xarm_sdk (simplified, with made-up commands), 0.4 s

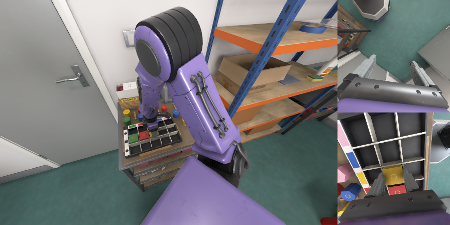R 406 -291 824, 0 0 -100, -85 53 0, 49. L 429 402 1100, 0 0 -100, 0 100 0, 94. Base. Head -50 47. Camera 101 -62 1380, 44 -53 -73, -77 -64 0
right.set_servo_cartesian([406.0, -290.7, 824.4, -179.7, -0.1, -122.2])
right.set_gripper_position(441)
left.set_servo_cartesian([429.0, 402.1, 1099.8, 180.0, 0.0, 180.0])
left.set_gripper_position(850)
base.move(0.0, 0.0, 0.0)
head.move(-50.5, 46.5)

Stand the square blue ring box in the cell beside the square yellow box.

right.set_servo_cartesian([406.2, -290.7, 825.1, -179.8, -0.2, -122.2])
right.set_gripper_position(577)
left.set_servo_cartesian([429.2, 402.1, 1099.7, 180.0, 0.0, 180.0])
